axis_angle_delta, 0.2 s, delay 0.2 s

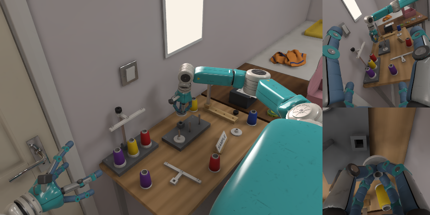R 577 -380 87, 14 -3 -99, 63 -77 11, 11, tips 0 -8 122, 11 0 123, 0 16 123, -12 0 123. L 462 245 325, 5 -99 -11, -94 -9 33, 126, tips 0 73 123, 73 0 123, 0 -73 123, -73 0 123. Base. Camera 5 450 821, 53 -62 -58, -79 -61 -5

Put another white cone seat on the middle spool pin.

right position: -6.8 4.0 3.9; rotation: 0.17 0.98 0.08 6.1; gripper: 0.0; thumb: 0.0 1.0 -0.6; index: -2.0 0.0 -1.2; middle: 0.0 -1.9 -1.0; ring: 1.9 0.0 -1.2
left position: 0.0 0.0 0.0
